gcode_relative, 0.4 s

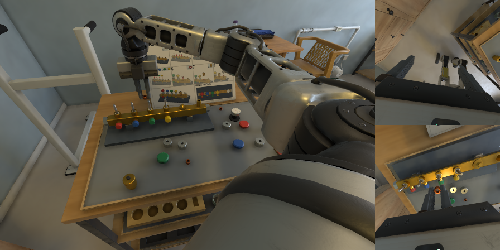R 524 -300 971, -1 0 -100, -61 -79 0, 15. L 364 275 1073, 0 0 -100, 0 -100 0, 110. Base. Head -47 43. Camera 97 -60 1270, 50 -53 -69, -73 -69 0

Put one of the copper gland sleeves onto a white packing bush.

T1 G91 G1 X62.0 Y70.3 Z-2.3 A-0.2 B-0.5 C1.9 S12.1
